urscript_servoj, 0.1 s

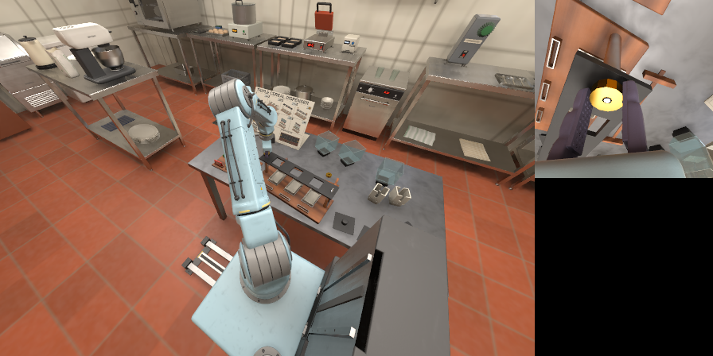R joints 40 50 -31 90 16 57 47, 356 -486 161, 0 0 -100, 58 -81 0, 31. Torso joints 533. Base. Camera -20 119 777, 34 -55 -76, -85 -52 0
servoj([0.6945, 0.8660, -0.5345, 1.5791, 0.2819, 0.9935, 0.8144])
rq_move(146)
set_torso([0.533])
set_base([0.000, 0.000, 0.0000])

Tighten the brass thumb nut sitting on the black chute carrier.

servoj([0.6295, 0.9057, -0.6770, 1.5786, 0.3879, 1.0558, 1.1700])
rq_move(255)
set_base([0.000, 0.000, -0.0001])
